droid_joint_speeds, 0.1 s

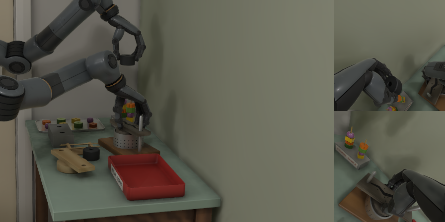R joints 63 25 -54 76 43 -66 38, 706 16 888, 0 1 -100, 93 36 0, 43, tips 17 17 123, 26 77 125, 6 77 125, -15 77 121. L joints 63 23 -17 81 27 -99 29, 713 151 1078, 0 0 -100, -100 2 0, 42, tips 16 -16 124, 26 -75 125, 6 -73 125, -14 -67 121. Torso joints 585. Camera 475 -1632 1344, 20 95 -24, 98 -19 5

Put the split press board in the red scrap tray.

[0.20, 0.06, 0.12, 0.07, 0.18, -0.23, -0.04, 0.71, 0.000, 0.000, 0.000, 0.000, 0.000, 0.000, 0.000, 0.000, 0.000, 0.000, 0.000, 0.000, 0.01, 0.00, 0.00, -0.01, 0.00, 0.00, 0.00, 0.72, 0.000, 0.000, 0.000, 0.000, 0.000, 0.000, 0.000, 0.000, 0.000, 0.000, 0.000, 0.000, -0.002]
